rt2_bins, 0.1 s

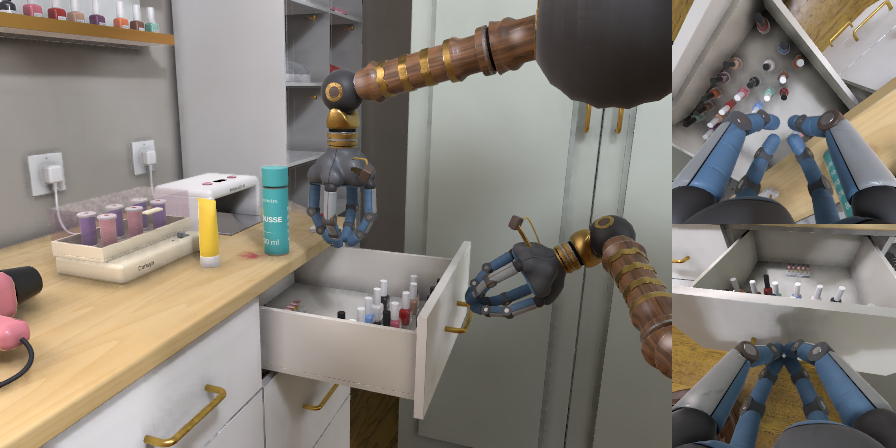R 501 -231 107, 68 50 -53, 12 -79 -60, 6, tips 0 -13 179, 13 0 180, 0 13 179, -13 0 179. L 690 -27 240, 1 0 -100, -45 89 0, 23, tips 0 21 179, 22 0 179, 0 -22 179, -22 0 179. Camera -99 684 532, 73 -64 -24, -66 -75 0

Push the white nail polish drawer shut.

0 128 128 128 128 128 128 250 128 128 128 128 128 128 128 128 128 128 128 128 127 128 131 128 128 128 224 128 128 128 128 128 128 128 128 128 128 128 128
